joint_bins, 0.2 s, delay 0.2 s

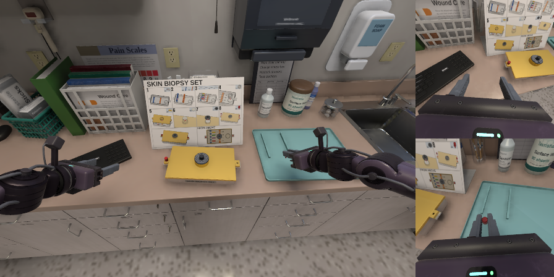R joints 47 87 -72 115 -17 -14 -94, 542 -332 104, 74 21 -64, 28 -96 0, 12. L joints 5 116 -33 137 -5 -16 -76, 467 295 179, 73 -22 -64, -28 -96 0, 69. Torso joints 822. Base. Head -3 46. Camera 134 -5 624, 69 -4 -72, -5 -100 0

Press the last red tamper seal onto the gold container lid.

128 108 132 134 120 103 136 1 128 128 128 128 128 128 128 161 128 128 128 128 128 128
